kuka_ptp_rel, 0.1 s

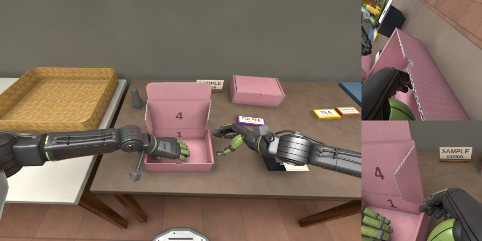R joints 64 71 -91 128 33 -27 101, 409 -131 119, 0 69 -72, 100 -1 -1, 66, tips 15 10 125, 21 89 126, 4 92 125, -13 93 121, -27 91 108. L joints 65 41 -95 110 63 -36 -23, 408 36 15, 28 -3 -96, 2 100 -3, 96, tips 15 11 123, 21 -102 125, 4 -107 125, -13 -107 122, -28 -103 103. Torso joints 427. Base. Head 0 49. Camera 98 -1 594, 66 0 -75, 0 -100 0

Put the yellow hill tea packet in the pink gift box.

R: PTP_REL {A1 1.88, A2 1.38, A3 -0.83, A4 0.44, A5 2.96, A6 -1.39, A7 -3.65}
R: GRIP(77.5)
R: SET_index({index_x 0.0, index_y -0.9, index_z 0.1})
L: PTP_REL {A1 1.42, A2 1.33, A3 1.17, A4 3.88, A5 -0.56, A6 -2.41, A7 2.20}
L: GRIP(90.8)
L: SET_index({index_x 0.4, index_y -1.1, index_z -0.2})
